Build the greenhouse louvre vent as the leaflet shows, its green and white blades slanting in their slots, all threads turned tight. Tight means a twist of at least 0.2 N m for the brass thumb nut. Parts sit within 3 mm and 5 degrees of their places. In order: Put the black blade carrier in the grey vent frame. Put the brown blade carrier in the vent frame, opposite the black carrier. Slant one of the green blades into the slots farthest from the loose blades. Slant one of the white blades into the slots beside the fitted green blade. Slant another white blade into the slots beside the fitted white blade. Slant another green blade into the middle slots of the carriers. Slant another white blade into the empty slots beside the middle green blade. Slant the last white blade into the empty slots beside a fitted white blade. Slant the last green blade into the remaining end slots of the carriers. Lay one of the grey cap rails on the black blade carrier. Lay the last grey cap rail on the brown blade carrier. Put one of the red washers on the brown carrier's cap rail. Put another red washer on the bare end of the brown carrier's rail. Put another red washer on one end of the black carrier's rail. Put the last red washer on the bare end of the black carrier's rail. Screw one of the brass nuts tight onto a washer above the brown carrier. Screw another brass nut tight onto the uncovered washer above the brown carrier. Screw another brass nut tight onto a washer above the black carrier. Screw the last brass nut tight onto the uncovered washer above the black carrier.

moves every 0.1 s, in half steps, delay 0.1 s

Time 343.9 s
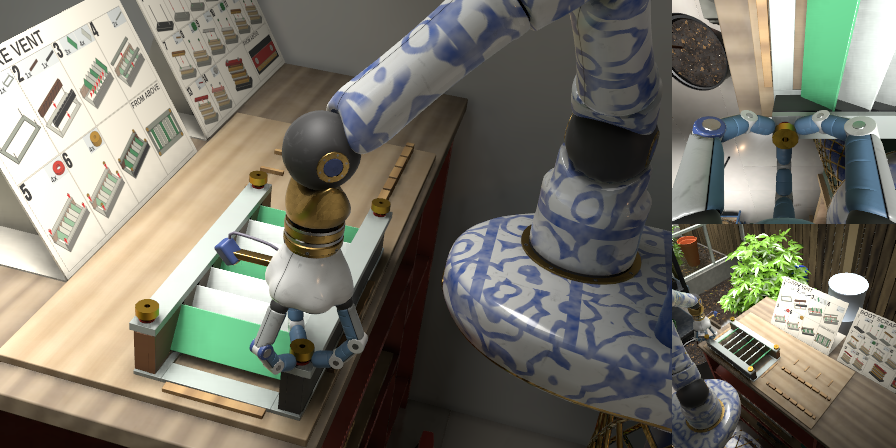C531 R501662440499600499571501571024t500480633i518511633m484509632e563552465

R501500502500424500500i502501499m498502500
R501500502500400500500
R501500502500390500500
R500498500500388500500
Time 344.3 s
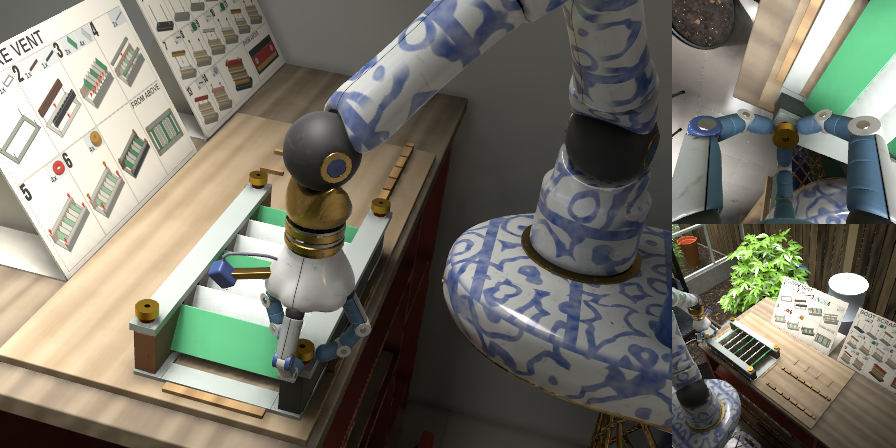C531 R501662440499600500524501597029t500477632i520512632m482511632e561551469

R500498500500388500500i500499500m498500500
R499500503500386500500t500499501
R499500503500388500500
R501500502500388500500i500500501
